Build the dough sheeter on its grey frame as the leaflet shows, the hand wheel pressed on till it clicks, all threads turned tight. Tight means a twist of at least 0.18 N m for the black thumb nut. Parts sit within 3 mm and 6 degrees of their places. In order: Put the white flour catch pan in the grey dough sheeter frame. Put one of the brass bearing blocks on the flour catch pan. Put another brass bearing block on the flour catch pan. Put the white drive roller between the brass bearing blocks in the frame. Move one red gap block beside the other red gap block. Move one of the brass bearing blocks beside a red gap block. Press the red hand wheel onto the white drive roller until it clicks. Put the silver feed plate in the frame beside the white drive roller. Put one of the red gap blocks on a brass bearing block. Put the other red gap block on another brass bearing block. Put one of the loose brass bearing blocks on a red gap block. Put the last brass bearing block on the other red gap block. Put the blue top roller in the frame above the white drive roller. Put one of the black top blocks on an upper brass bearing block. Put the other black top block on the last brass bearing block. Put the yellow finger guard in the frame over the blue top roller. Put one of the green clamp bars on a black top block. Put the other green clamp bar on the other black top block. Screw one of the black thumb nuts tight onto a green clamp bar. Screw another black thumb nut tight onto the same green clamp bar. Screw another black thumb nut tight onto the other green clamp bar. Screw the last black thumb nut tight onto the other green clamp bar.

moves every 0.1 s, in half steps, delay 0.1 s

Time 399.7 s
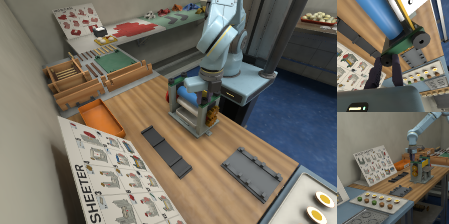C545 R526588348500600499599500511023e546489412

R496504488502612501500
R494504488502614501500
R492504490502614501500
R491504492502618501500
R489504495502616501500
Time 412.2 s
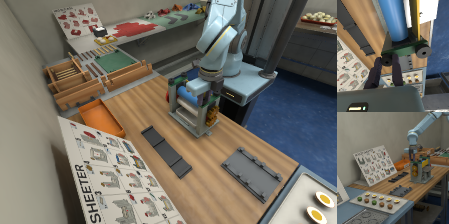C545 R525588349499600500584501554023e547489412

R502500497500536500500
R503500492500568500500
R502500489500590500500
R501500488500602500500
R499500487500608500500
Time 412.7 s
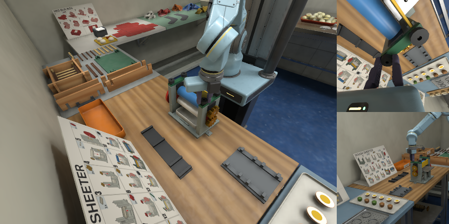C545 R526588347500600500600500501023e550489410

R496500488502608501500
R495500489502608501500
R492500490501606503500
R491500492502608501500
R489500495502608501500
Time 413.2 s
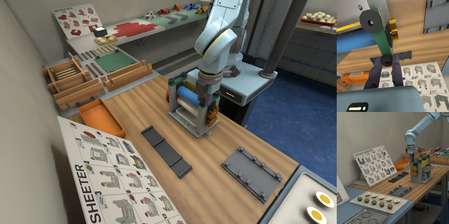C545 R524588345500600500543500410023e556490404

R488500496502608501500
R488500499502608501500
R489500502503606499500
R491500503503608499500
R491500506503608499500
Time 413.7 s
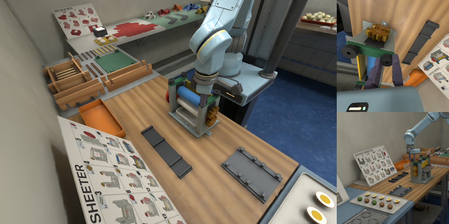C545 R522588345501600500454500411023e561491401

R493500507503608499500e531508480
R494500508503606499500
R496500509503608499500
R498500511501608498500
R500498510501610498500
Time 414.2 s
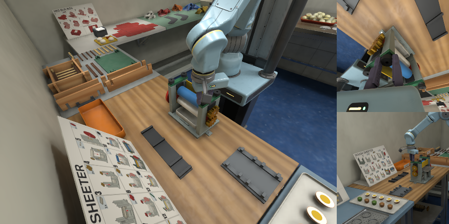C545 R520588347501600500400501505023e570493395

R503498509501608498500
R506498509500604500500
R507498507500592500500
R507498505503572499500
R503498502501540498500
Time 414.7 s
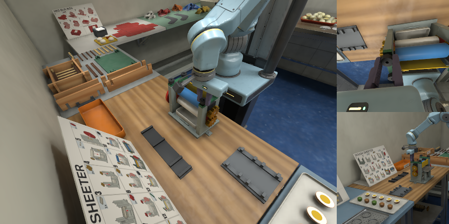C545 R521588350501600499437501577023e578496392

R502498501500512500500
hold
hold
R500498500500500500511
hold
hold
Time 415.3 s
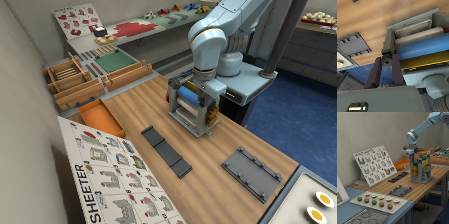C545 R521588350501600499446501584024e580497391

hold
R500500500500492500500
R496500499500464500500
R491500499500432500500
R490500493498410499500
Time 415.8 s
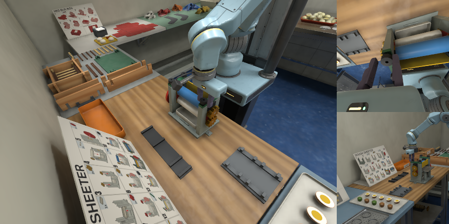C545 R521588350500600500437501577034e579496391

R492500490498400499500
R495500487500392500500
R497500486500390500500
R500500486498392499500
R505500486498394499500
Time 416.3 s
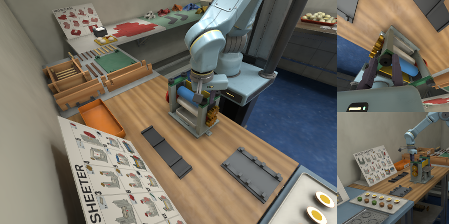C545 R519588347501600500400501492034e569493396

R508500488498394499500
R510500490500392500500
R510500492500392500500
R513500492498394499500
R514500497498394499500
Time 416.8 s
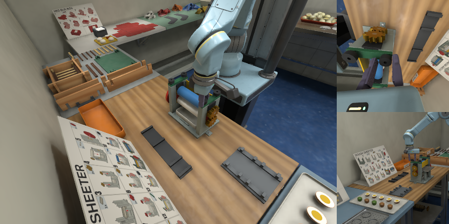C545 R521588344500600501456501410034e561492399

R514500500500394500500
R515500503500394500500
R514500505500394500500
R512498508500394500500
R510500510501392498500
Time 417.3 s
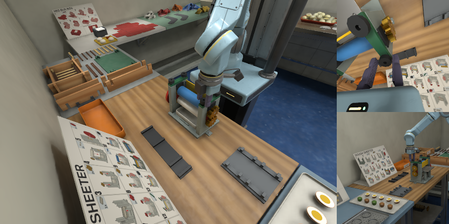C545 R525588344500600501553501415034e556490404

R506500512501392498500
R504500515498392499500
R501500516498392499500
R498500513500394500500
R496500509500408500500
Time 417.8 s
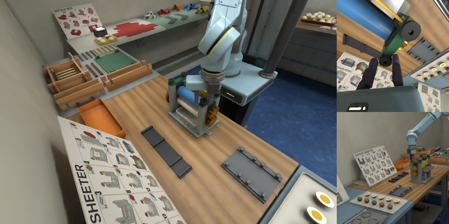C545 R527588347499600500600501502034e550489410

R493500507499426497466
R495500504501460498500
R497500501500488500500
hold
hold
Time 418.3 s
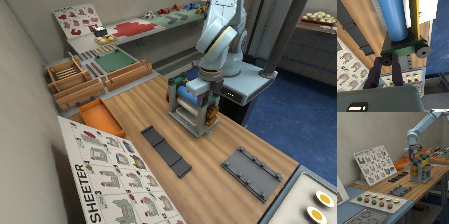C545 R526588349500600500584500554024e547489412

hold
R503500499500508500500
R502500497500536500500
R503500492500566500500
R502500489500590500500
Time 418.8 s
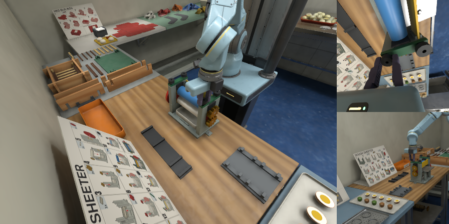C545 R526588349500600500590500543023e547489412

R501500488502602501500
R498500489502608501500
R498500489501608503500
R495500489501606503500
R494500491502606501500
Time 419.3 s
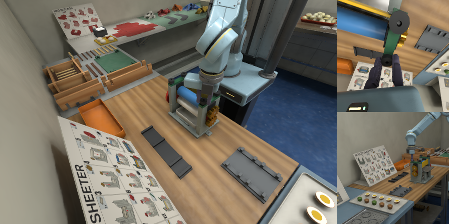C545 R526588346500600500587500451023e553489407

R490500493502606501500
R489500495503608502500
R489500498504606501500
R489500498503606499500
R490500500503608499500
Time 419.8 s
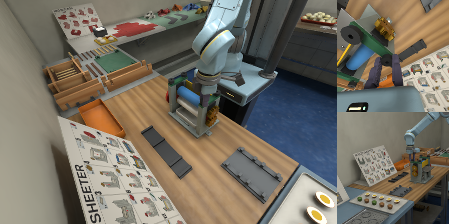C545 R523588344500600500493500400023e559491402

R491500503503606499500
R491500506503608499500
R493500507503610499500
R494500508503608499500
R496498509501608498500e534508482
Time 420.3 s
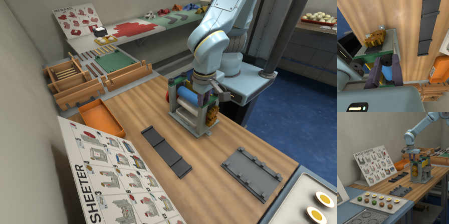C545 R521588346500600500416500445023e565492398

R499498509501608498500e537508482
R500498510501610498500
R503498509501608498500
R506498509501606498500
R505498506502592501500
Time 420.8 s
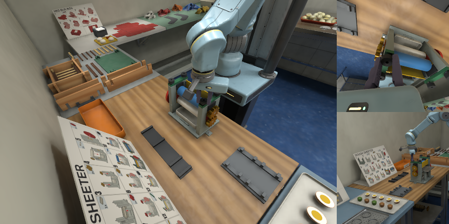C545 R520588349501600499415501553023e576495393

R507498505502574501500e535516481
R503498502500540500500e525512485
hold
hold
R500498500500500500511
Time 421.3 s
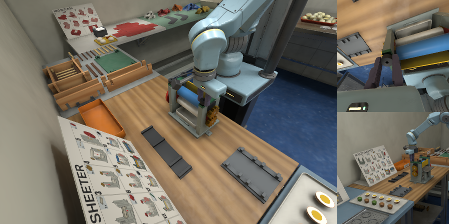C545 R521588350500600499446501584023e581497390

hold
hold
hold
R500500500501492498500
R496500499500464500500
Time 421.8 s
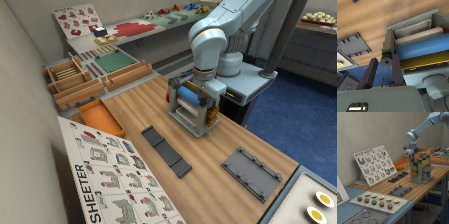C545 R521588350500600499446501584034e581497390

R492500497500432500500
R490500493498410499500
R491500489498400499500
R494500488498394499500
R497500486498390499500
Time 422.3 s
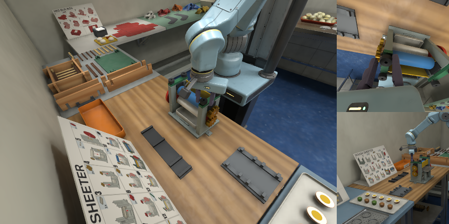C545 R519588348501600500406501534034e573495393

R500500486500394500500
R505500486500392500500
R508500488498394499500
R510500490498394499500
R511500491500392500500
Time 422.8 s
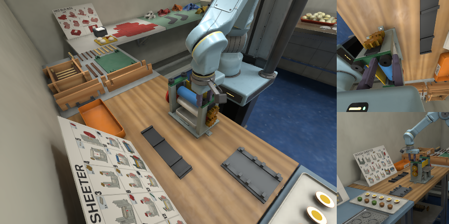C545 R520588345501600501423501436034e565493397

R512500494500392500500
R514500497498394499500
R514500500498392499500
R515500503500394500500
R513500506500392500500
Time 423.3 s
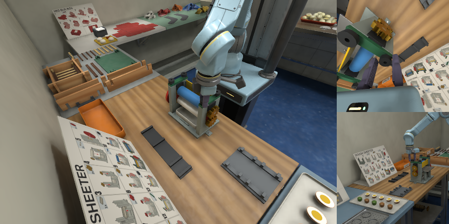C545 R524588343500600500515500401034e559491402

R512500508500392500500
R509500511500394500500
R508500513501394498500
R505500513499392497500
R501500513498394499500
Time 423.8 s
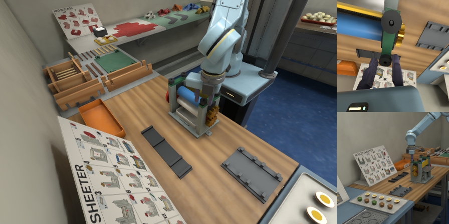C545 R527588346499600501593501463034e553489407

R498498513500396500500
R495500511500408500500
R493500507498428499466
R495500504500460500500
R497500501500488500500
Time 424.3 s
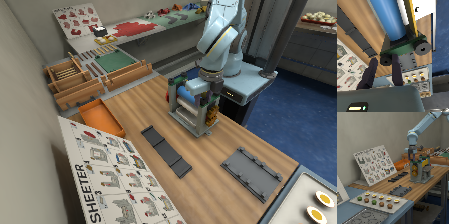C545 R526588349500600500587501549034e547488412

R501500498
hold
R500500500500500500500
hold
hold
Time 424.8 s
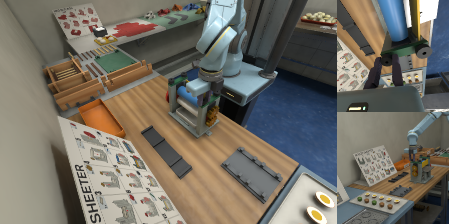C545 R526588349500600500584501554024e547489412

R502500501500508500500
R502500497500538500500
R503500492500570500500
R501500491502592501500
R501500488502606501500
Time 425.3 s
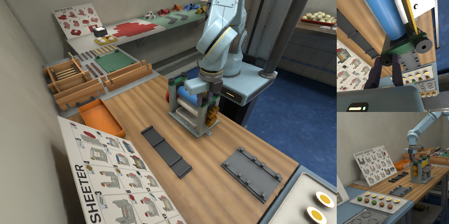C545 R526588348500600500596500529023e549489411

R498500489502610501500
R497500491501610503500
R494500491501610503500
R493500493502610501500
R490500493502612501500
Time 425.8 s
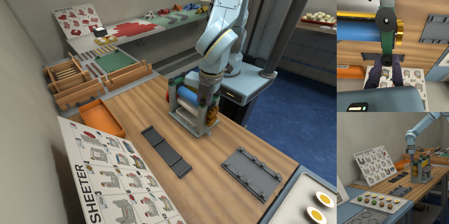C545 R525588345500600500574500433023e555490406

R491500496502610501500
R489500498502610501500
R490500500503610499500
R489500502503610499500
R491500503503610499500
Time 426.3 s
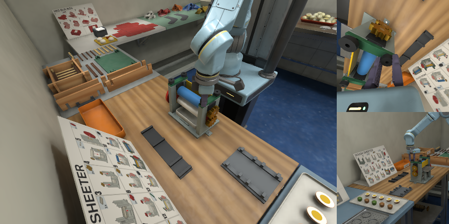C545 R522588344500600500477500403023e560491401

R491500506503610499500
R493500507503610499500e531508480
R496498509501606498500e532508481
R497498508501596498500e527508485
R498498506501578498500
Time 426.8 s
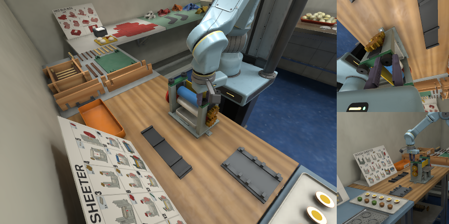C545 R520588347500600500405500470023e568493396

R499498504501562498500
R499498504501554498500
R502498504500554500500
R502498504500550500500
R501498503500542500500
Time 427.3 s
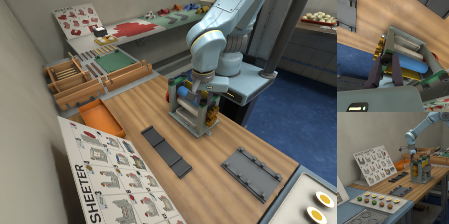C545 R520588348501600500405501531023e573494394

R502498501500526500500
hold
R500498500501504498500
hold
hold
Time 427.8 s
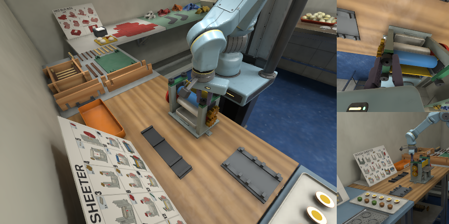C545 R520588349501600500412501548023e575495393

R500498500500502500511
hold
hold
R501500498501502498500
R500498500
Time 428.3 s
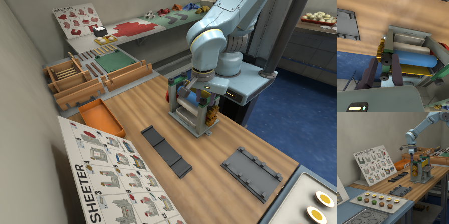C545 R520588349500600500413501549034e575495393

R500490500
R499476502
R499454502
R499434502500500500538
R500420500
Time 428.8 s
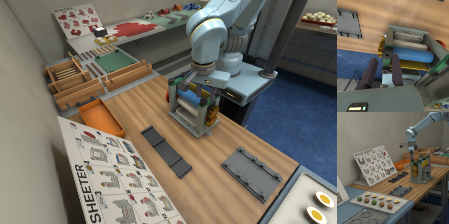C545 R520581349501600500413501549035e576493395

R498416499
R498432499
R500454500
R500476500
R500494500
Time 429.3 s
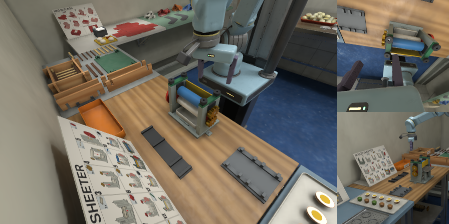C545 R520562349501600500413501549072e576488404

hold
hold
hold
hold
hold
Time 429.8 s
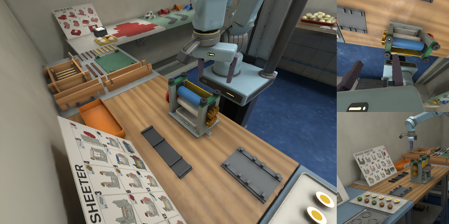C545 R520563349501600500413501549072e576488404

hold
hold
hold
hold
hold
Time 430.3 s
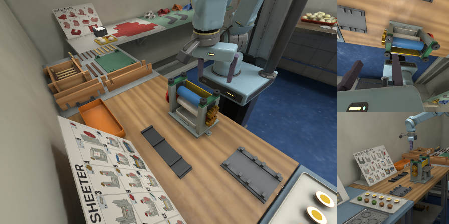C545 R520563349501600500413501549072e576488403

done
